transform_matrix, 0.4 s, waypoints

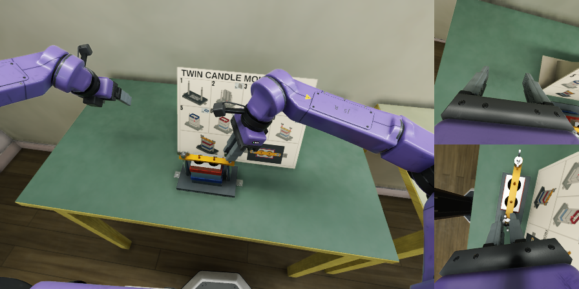R 449 -13 1021, -9 37 -93, 97 26 0, 17. L 606 350 1055, 53 -3 -85, -6 -100 0, 74. Base. Camera 124 5 1496, 59 4 -80, 6 -100 0
right matrix: -0.241 0.966 -0.094 0.449 0.894 0.259 0.365 -0.013 0.377 0.004 -0.926 1.021; gripper: 0.017
left matrix: 0.848 -0.058 0.526 0.606 -0.050 -0.998 -0.030 0.350 0.527 -0.001 -0.850 1.055; gripper: 0.074
base: 0.000 0.000 0.000

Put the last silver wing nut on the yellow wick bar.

right matrix: -0.241 0.966 -0.094 0.449 0.894 0.259 0.365 -0.014 0.377 0.004 -0.926 1.011; gripper: 0.000
left matrix: 0.848 -0.058 0.527 0.606 -0.050 -0.998 -0.030 0.349 0.528 -0.001 -0.850 1.055
base: 0.000 0.000 -0.001
